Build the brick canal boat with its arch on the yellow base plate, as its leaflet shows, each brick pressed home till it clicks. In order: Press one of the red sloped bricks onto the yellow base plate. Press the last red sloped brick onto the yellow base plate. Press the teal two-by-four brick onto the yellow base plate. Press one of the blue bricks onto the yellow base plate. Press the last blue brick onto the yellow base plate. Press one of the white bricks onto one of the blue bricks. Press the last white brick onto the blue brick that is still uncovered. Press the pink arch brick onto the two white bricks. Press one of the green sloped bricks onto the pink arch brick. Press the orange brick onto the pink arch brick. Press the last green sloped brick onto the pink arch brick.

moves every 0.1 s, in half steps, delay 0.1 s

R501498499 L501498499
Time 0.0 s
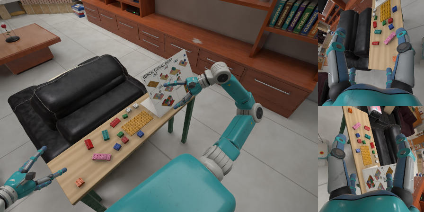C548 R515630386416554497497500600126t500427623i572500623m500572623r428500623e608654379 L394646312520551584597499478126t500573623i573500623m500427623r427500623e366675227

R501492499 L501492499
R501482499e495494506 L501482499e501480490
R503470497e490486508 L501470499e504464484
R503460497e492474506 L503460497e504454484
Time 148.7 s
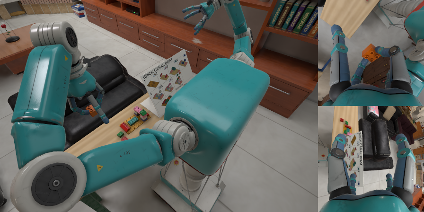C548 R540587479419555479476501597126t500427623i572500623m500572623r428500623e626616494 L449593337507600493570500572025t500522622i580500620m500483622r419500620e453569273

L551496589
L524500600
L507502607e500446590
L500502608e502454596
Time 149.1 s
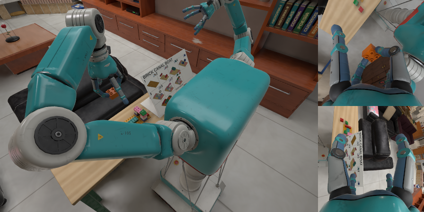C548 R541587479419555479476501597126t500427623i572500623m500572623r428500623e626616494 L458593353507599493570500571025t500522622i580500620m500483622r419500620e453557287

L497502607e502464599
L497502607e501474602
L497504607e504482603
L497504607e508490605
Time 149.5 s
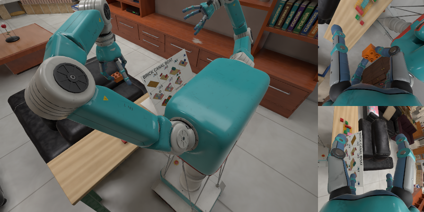C548 R540587479419555480476501597126t500427623i572500623m500572623r428500623e626616494 L457595380508599493570500571025t500522622i580500620m500483622r419500620e453549308

L499502606e511496605
L499504606500502500500
L499520599
L499540589
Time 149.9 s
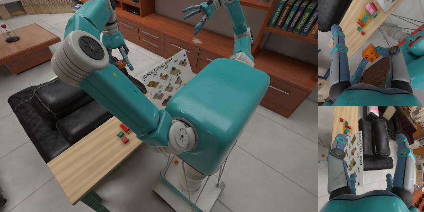C548 R541587479419555480476501597126t500427623i572500623m500572623r428500623e626616494 L457597403508599492571500570025t500522622i580500620m500483622r419500620e456548332

L499566562
L498590531e486526529
L497602510e481524511
L501602502
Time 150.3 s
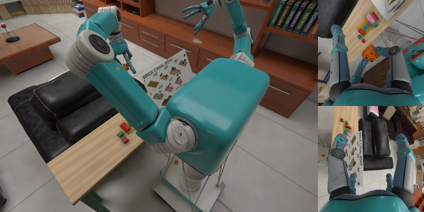C548 R540587479419555479476501597126t500427623i572500623m500572623r428500623e626616494 L456614415508599492571500570025t500522622i580500620m500483622r419500620e455554346

L500602500
L500604500
L500604500e482534520
L500604500501500502500e487534524
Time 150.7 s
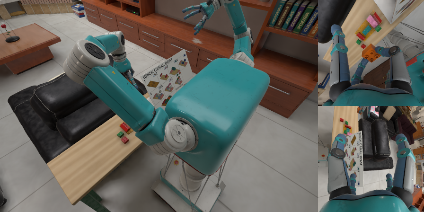C548 R540587479419555479476501597126t500427623i572500623m500572623r428500623e626616494 L456638415508599492571500570025t500522622i580500620m500483622r419500620e450561349

L500604500
L502604499
L504602502
L512600506
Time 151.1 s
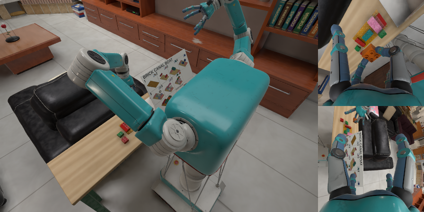C548 R540587479419555479476501597126t500427623i572500623m500572623r428500623e626616494 L456661415507599493572500570025t500522622i581500620m500483622r419500620e446570355

L533582516
L552560525e525528553
L549546524
L533542516
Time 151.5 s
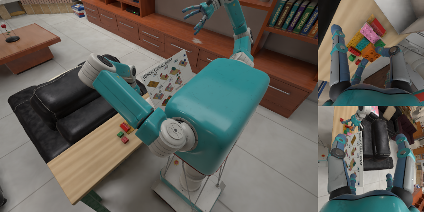C548 R540587479419555479476501597126t500427623i572500623m500572623r428500623e626616494 L463677418508599493572500570025t500522622i581500620m500483622r419500620e448580364

L513534505
L503520500
L503508500
L502502499
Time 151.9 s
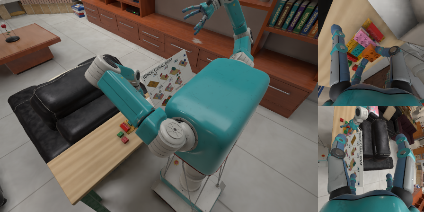C548 R540587479419555479476501597126t500427623i572500623m500572623r428500623e626616494 L467685420508599493572500570025t500522622i581500620m500483622r419500620e450585369

hold
hold
L502496499
hold
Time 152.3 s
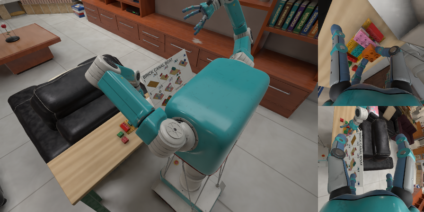C548 R540587479419555479476501597126t500427623i572500623m500572623r428500623e626616494 L467686420508599493572500570025t500522622i581500620m500483622r419500620e450585370

hold
L498500497
L495504496
L495512496
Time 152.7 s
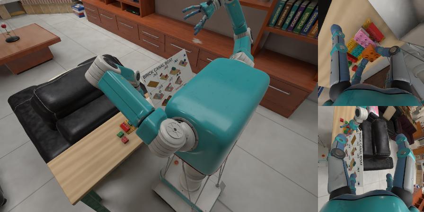C548 R540587479419555479476501597126t500427623i572500623m500572623r428500623e626616494 L467686420508599493572500570025t500522622i581500620m500483622r419500620e450585370

L499516498
L503514498
L503510498
L502508496
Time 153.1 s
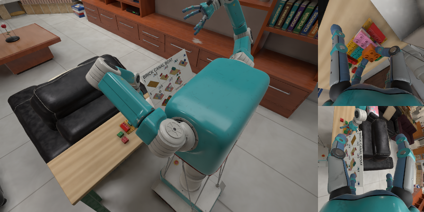C548 R540587479419555479476501597126t500427623i572500623m500572623r428500623e626616494 L467690420508599493572499570025t500522622i581500620m500483622r419500620e449588370

L500504497
L502502499
hold
L502500499
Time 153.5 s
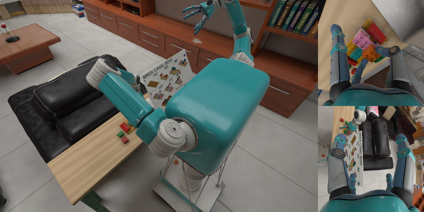C548 R540587479419555479476501597126t500427623i572500623m500572623r428500623e626616494 L467691419508599493572500570025t500522622i581500620m500483622r419500620e449589371

L502500499
L502502499
L500502500
L500504500
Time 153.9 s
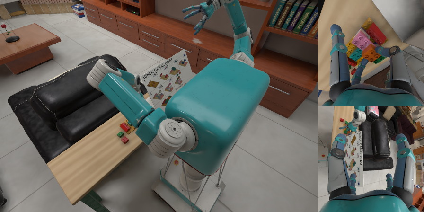C548 R540587479419555479476501597126t500427623i572500623m500572623r428500623e626616494 L467692419508599493572500570025t500522622i581500620m500483622r419500620e449589371

L500508500
L500512500
L502516499
L500514497
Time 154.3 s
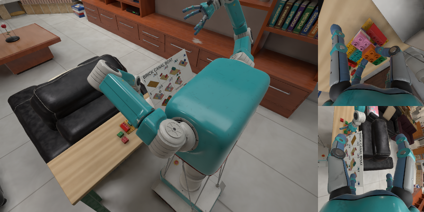C548 R541587479419555479476501597126t500427623i572500623m500572623r428500623e626616494 L467694420508599493572499570025t500521622i581500620m500483622r418500620e449590371

hold
L499506498
L499498498
hold
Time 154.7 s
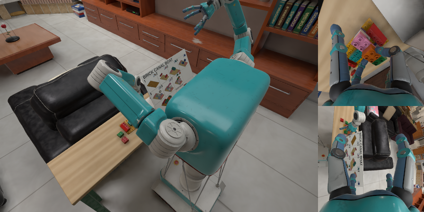C548 R541587479419555479476501597126t500427623i572500623m500572623r428500623e626616494 L467694420507599493572499570025t500521622i581500620m500483622r418500620e449591371

L500498500
L502498499
hold
Lt500480490i503500498m500528483
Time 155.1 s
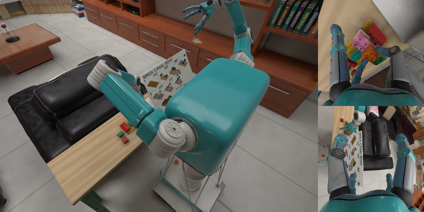C548 R540587479419555479476501597126t500427623i572500623m500572623r428500623e626616494 L467694420507599493572500570025t500521622i581500620m500483622r418500620e449590371

Lt500492497i501500499m500512495r499500499
L502496499t500501500i501500500m500499500r499500500
L502494499t500502500m500498500
L502490499t500503500i501500499m500497500r499500499
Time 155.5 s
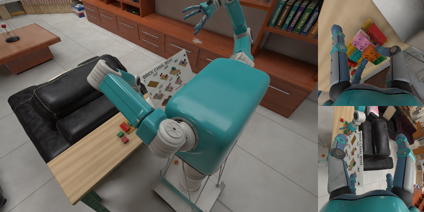C548 R540587479419555479476501597126t500427623i572500623m500572623r428500623e626616494 L467693420507599493572500570027t500523622i580500621m500482623r419500620e449590371

L499474498t500503500m500497500
L494456495t500508500i507500495m500489500r493500496
L471452479t500506500i511500493m500490500r489500493
L445460463501500502500t500503500i511500492r490500493
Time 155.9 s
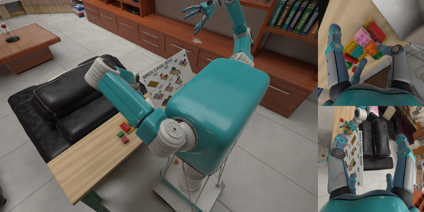C548 R540587479419555479476501597126t500427623i572500623m500572623r428500623e626616494 L466687419507599493572499570040t500529623i584500618m500475623r416500618e449587369

L438480451516498513500i509500493r493500494e483450448
L450498443533496526500i506500495e499434454
L472504446533496526500i504500496e507444468
L486506459525498519500i503500498e516460488
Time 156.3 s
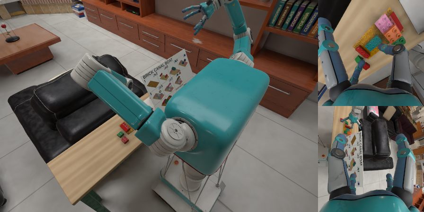C548 R540587479419555479476501597126t500427623i572500623m500572623r428500623e626616494 L453685408495600509571497571047t500530623i594500610m500470623r410500614e445577359

L486508466520498515500e512478496
L489510466516496513500e485500479
L486510459513494511500e455524451
L476518439505492507500e439544428
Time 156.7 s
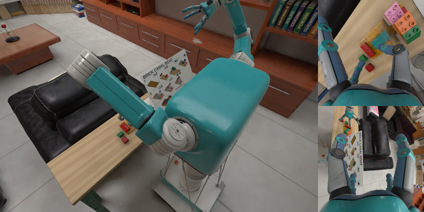C548 R541587479419555479476501597126t500427623i572500623m500572623r428500623e626616494 L451687401485596522570494571047t500530623i596500608m500470623r410500614e446572355

L468524427497492502500e439550418
L470522430495494503500e447552418
L477518443499496506500e460548426
L486512459502496506500e474536445
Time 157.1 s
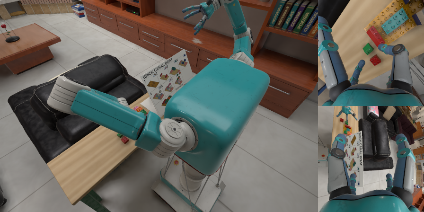C548 R540587479419555479476501597126t500427623i572500623m500572623r428500623e626616494 L445692388482596521566496575047t500530623i596500609m500470623r410500614e433582339

L490506473502498503500e485526462
L495500486e490516473
L497500492501500502500e495514486
Le497506492
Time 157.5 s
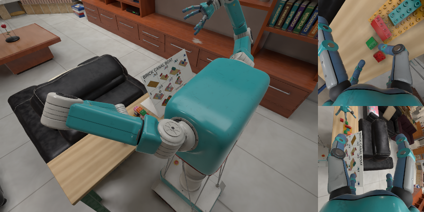C548 R540587479419555479476501597126t500427623i572500623m500572623r428500623e626616494 L443694382479595522565497576047t500530623i596500609m500470623r410500614e429588329

hold
hold
L493506505491500491500e500504507
L488516511483500483500e500508517
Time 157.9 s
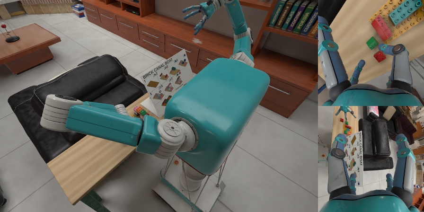C548 R540587479419555479476501597126t500427623i572500623m500572623r428500623e626616494 L442694382479595522565497576047t500530623i596500609m500470623r410500614e429589328

L488518514481500479500e501514526
L488516514479500478500e499518523
L490518510477500477500e498524526
L493520507478500476500
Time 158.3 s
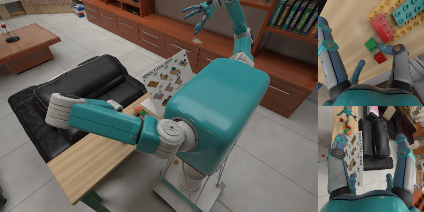C548 R540587479419555479476501597126t500427623i572500623m500572623r428500623e626616494 L440699384494600506565499576047t500530623i596500609m500470623r410500614e429591332

L496526508482500481500
L496532505487500485500
L500532500491500491500
L502526499
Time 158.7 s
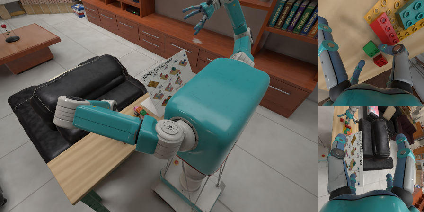C548 R540587479419555479476501597126t500427623i572500623m500572623r428500623e626616494 L439706385508600494564500576047t500530623i596500609m500470623r410500614e428599337

L502514499500500500500
hold
hold
Lt500500501
Lt500497500m500504500r494500494
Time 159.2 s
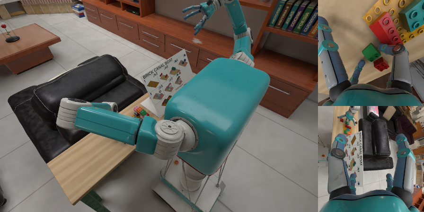C548 R540587479419555479476501597126t500427623i572500623m500572623r428500623e626616494 L439709385508599493565500576047t500530623i596500609m500470623r410500614e428603339

Lt500489500m500511500
Lt500488500m500511500
Lt500489500m500512500
Lt500489500m500512500
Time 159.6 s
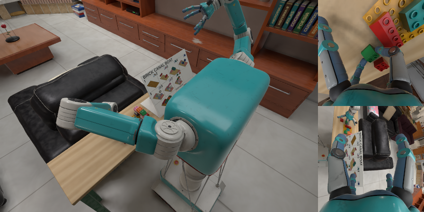C548 R540587479419555479476501597126t500427623i572500623m500572623r428500623e626616494 L439709385508599493565500576029t500521623i596500609m500478623r408500612e428603339

Lt500496497i499500501m500508496r496500497
Lt500486491i497500503m500522487r498500499
L499498498t500478484i495500504m500533475r502500501
L500492500t500476484i494500505m500533476r505500504
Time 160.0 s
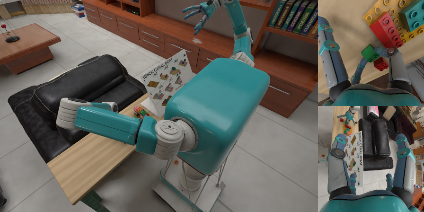C548 R540587479419555479476501597126t500427623i572500623m500572623r428500623e626616494 L439709385508599493565500576026t500519623i595500610m500480623r406500611e428603339

L502470499t500475485i495500504m500533477r506500504
L503446500502500503500i495500504r504500503
L509426509516502516500i495500504
L515416518530502528500i495500504
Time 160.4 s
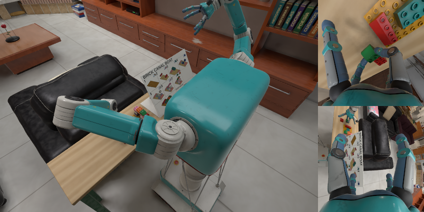C548 R540587479419555479476501597126t500427623i572500623m500572623r428500623e626616494 L439702386505600495565500576025t500519622i589500615m500480622r415500618e428599337

L528420532537504535500
L537428545541504534500
L543430560531504520500e518460514
L545432571515506504500r501500500e524464537
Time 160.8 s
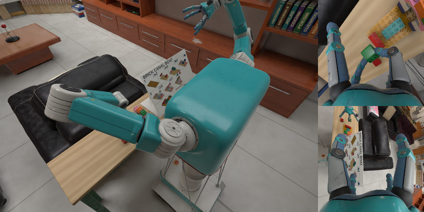C548 R541587479419555479476501597126t500427623i572500623m500572623r428500623e626616494 L445685394483596523567494574025t500519622i585500618m500480622r415500617e431585334

L551448582502508496500e530470560
L552466588493508490500e530490574
L545488581476506480500e519528575
L538502571460504472500e516558582
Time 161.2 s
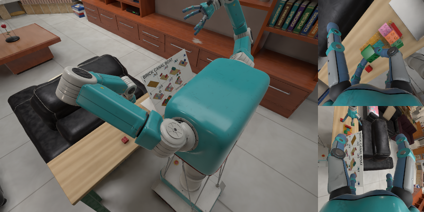C548 R541587479419555479476501597126t500427623i572500623m500572623r428500623e626616494 L455676412488597523571492570025t500519622i585500618m500480622r419500620e437579346

L536516561458504471500
L535526553464504477500
L524528534478502486500
L511524512
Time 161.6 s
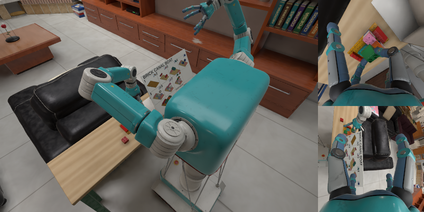C548 R540587479419555479476501597126t500427623i572500623m500572623r428500623e626616494 L463681425507600494572500570025t500519622i585500618m500480622r420500620e442593363

L503516500
L499510498
L500506500
hold
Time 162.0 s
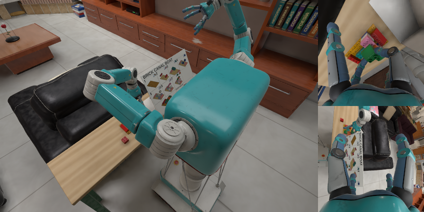C548 R540587479419555479476501597126t500427623i572500623m500572623r428500623e626616494 L463685425507599493572500570025t500519622i585500618m500480622r420500620e443597367

hold
hold
L497500502
L492502503
L492502503
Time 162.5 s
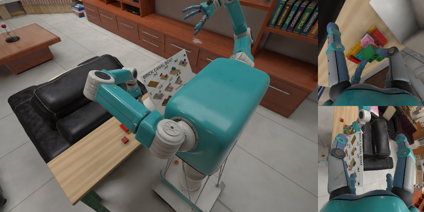C548 R540587479419555479476501597126t500427623i572500623m500572623r428500623e626616494 L463686426507599493572500570025t500519622i585500618m500480622r420500620e443598367

L495502503
L498508501
L502514499
L502514496
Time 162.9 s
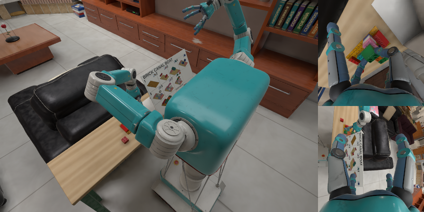C548 R540587479419555479476501597126t500427623i572500623m500572623r428500623e626616494 L461688426507599493572500570025t500519622i585500618m500480622r420500620e443600367

L502512496
L503508498
L502504499
hold
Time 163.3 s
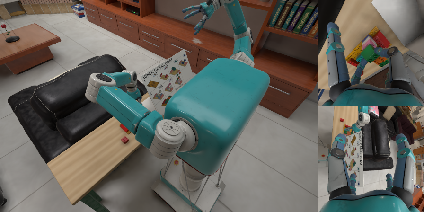C548 R540587479419555479476501597126t500427623i572500623m500572623r428500623e626616494 L462691426507599493572500570025t500519622i585500618m500480622r420500620e443602368

L502500499
L502502499
hold
L502500499
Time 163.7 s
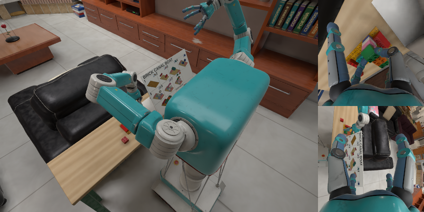C548 R540587479419555479476501597126t500427623i572500623m500572623r428500623e626616494 L462692426507599493572500570025t500519622i585500618m500480622r420500620e443602368

L502502499
L502506499
L500508500
L500514500
